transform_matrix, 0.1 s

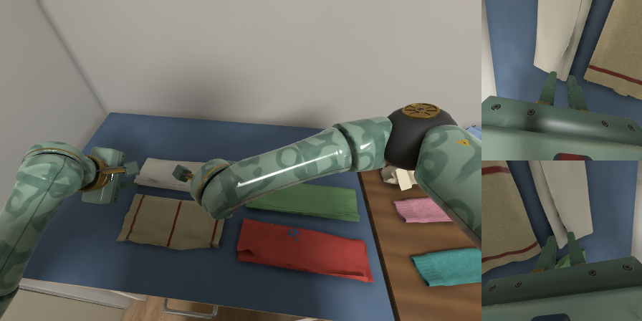R 454 39 819, 51 3 -86, 85 -12 51, 21. L 479 275 825, 49 -12 -86, -86 11 -50, 20. Base. Head 0 52. Camera 172 0 1292, 62 0 -79, 0 -100 0
right matrix: 0.087 0.854 0.513 0.454 0.992 -0.121 0.033 0.039 0.090 0.506 -0.858 0.819; gripper: 0.021
left matrix: -0.157 -0.857 0.491 0.479 -0.986 0.111 -0.120 0.275 0.049 -0.503 -0.863 0.825; gripper: 0.020
base: 0.000 0.000 0.000
head: 0.002 0.907

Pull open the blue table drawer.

right matrix: 0.105 0.901 0.420 0.448 0.991 -0.132 0.036 0.040 0.088 0.413 -0.907 0.827
left matrix: -0.160 -0.904 0.396 0.475 -0.986 0.127 -0.109 0.276 0.048 -0.408 -0.912 0.833
